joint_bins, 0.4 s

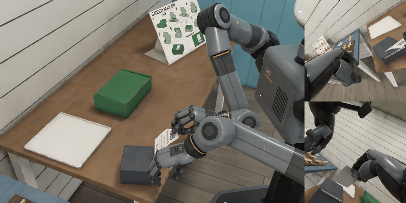R joints 126 18 -114 125 45 -111 149, 490 80 990, 77 -17 -62, 60 -14 79, 0, tips 16 43 123, 24 54 125, 6 56 125, -13 49 120. L joints 56 94 -51 132 67 -58 54, 553 231 962, 6 -2 -100, -98 17 -6, 31, tips 17 -23 124, 26 -71 125, 6 -71 124, -15 -71 121. Torso joints 541. Base. Camera 697 824 1682, -13 -79 -60, -99 16 1

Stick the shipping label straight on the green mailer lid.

132 129 129 130 131 129 128 1 128 128 128 128 128 128 128 128 128 128 128 128 129 128 129 128 129 127 128 82 128 128 128 128 128 128 128 128 128 128 128 128 127 128 128 128
